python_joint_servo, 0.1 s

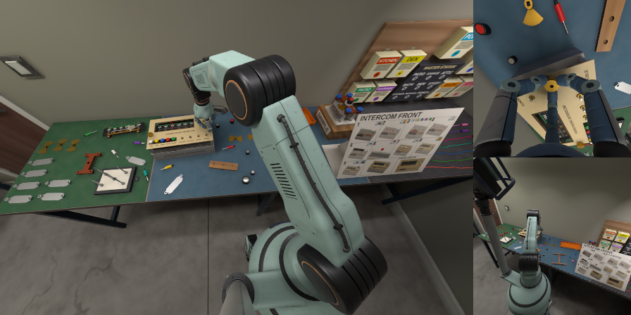R joints -28 49 68 -2 60 -105, 555 296 127, -1 0 -100, -69 72 1, 18, tips 0 -18 146, 14 8 145, -15 9 146. Torso joints 318. Base. Head -5 60. Camera 35 204 713, 50 -4 -87, -9 -100 0
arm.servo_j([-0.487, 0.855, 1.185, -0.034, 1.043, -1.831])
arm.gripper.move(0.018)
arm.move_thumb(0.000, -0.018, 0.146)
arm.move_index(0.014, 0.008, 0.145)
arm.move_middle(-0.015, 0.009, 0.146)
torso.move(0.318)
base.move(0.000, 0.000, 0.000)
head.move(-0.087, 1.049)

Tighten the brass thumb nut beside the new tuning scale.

arm.servo_j([-0.488, 0.856, 1.181, -0.037, 1.049, -1.331])
arm.gripper.move(0.004)
arm.move_thumb(0.000, -0.009, 0.142)
arm.move_index(0.003, 0.003, 0.139)
arm.move_middle(-0.004, 0.001, 0.139)
head.move(-0.090, 1.046)
